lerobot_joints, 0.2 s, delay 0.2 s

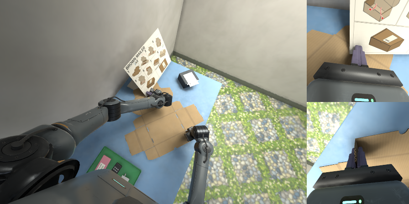R joints -3 0 -10 94 -23 -91 -21, 395 -151 821, 0 0 -100, -81 59 0, 7. L joints 37 12 -70 52 1 -97 -51, 531 259 834, 14 79 -59, 98 -18 0, 0. Torso joints 555. Base. Camera 209 28 1662, 32 18 -93, 49 -87 0
{"right_j1.pos": -3.4, "right_j2.pos": 0.5, "right_j3.pos": -10.1, "right_j4.pos": 94.0, "right_j5.pos": -23.2, "right_j6.pos": -90.7, "right_j7.pos": -20.7, "right_grip.pos": 7, "left_j1.pos": 37.1, "left_j2.pos": 12.0, "left_j3.pos": -70.0, "left_j4.pos": 52.5, "left_j5.pos": 0.6, "left_j6.pos": -97.1, "left_j7.pos": -51.3, "left_grip.pos": 0, "t1.pos": 554.8, "forward.pos": 0.0, "left.pos": 0.0, "turn_left.pos": 0.0}

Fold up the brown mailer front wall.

{"right_j1.pos": -3.9, "right_j2.pos": 0.5, "right_j3.pos": -9.5, "right_j4.pos": 94.5, "right_j5.pos": -23.5, "right_j6.pos": -90.7, "right_j7.pos": -21.0, "right_grip.pos": 0, "left_j1.pos": 36.8, "left_j2.pos": 12.4, "left_j3.pos": -70.0, "left_j4.pos": 52.4, "left_j5.pos": 0.6, "left_j6.pos": -96.6, "left_j7.pos": -51.2, "left_grip.pos": 0, "t1.pos": 554.8, "forward.pos": 0.0, "left.pos": 0.0, "turn_left.pos": 0.0}
